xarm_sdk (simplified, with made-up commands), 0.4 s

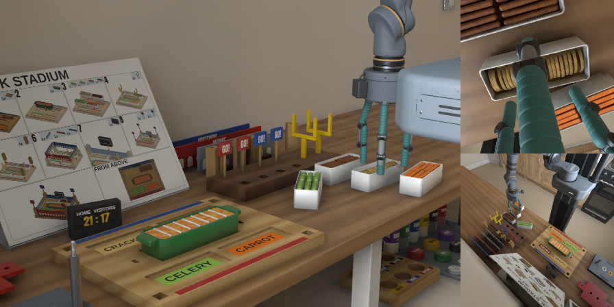R 424 -251 50, 0 0 -100, 46 -89 0, 85. Base. Camera -331 960 456, 68 -68 -27, -71 -71 0
arm.set_servo_cartesian([424.0, -250.8, 50.2, 179.8, -0.1, 27.7])
arm.set_gripper_position(562)
base.move(0.0, 0.0, 0.0)

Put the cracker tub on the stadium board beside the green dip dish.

arm.set_servo_cartesian([424.9, -251.2, 26.9, 179.8, -0.1, 28.2])
